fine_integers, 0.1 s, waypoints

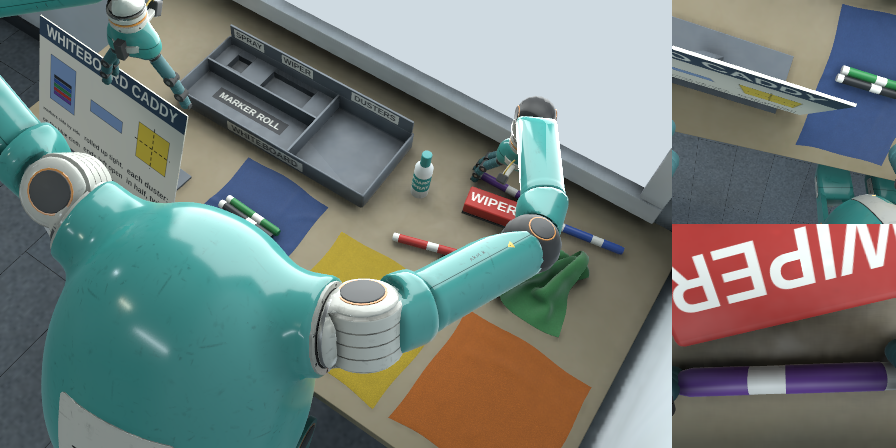R 636 -338 16, 2 0 -100, 15 99 0, 126, tips 0 -71 146, 12 70 148, -12 77 145. L 339 283 311, -1 0 -100, 2 -100 0, 126, tips 0 75 146, 12 -74 147, -12 -74 147. Base. Camera -318 -353 1264, 49 20 -85, 42 -91 3
63647,-33833,1584,2341,31113,-47,12610,0,-7054,14644,1151,6978,14790,-1152,7718,14501,33864,28317,31051,-31383,-328,141,12610,0,7472,14596,1152,-7376,14650,-1152,-7407,14675,0,0,0

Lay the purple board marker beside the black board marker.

63652,-33812,1586,2338,31113,-95,11158,0,-6554,14744,1152,7063,14784,-1152,6515,14900,33903,28279,31016,-31375,-344,37,12610,0,7469,14597,1151,-7383,14644,-1152,-7334,14662,0,11,-1
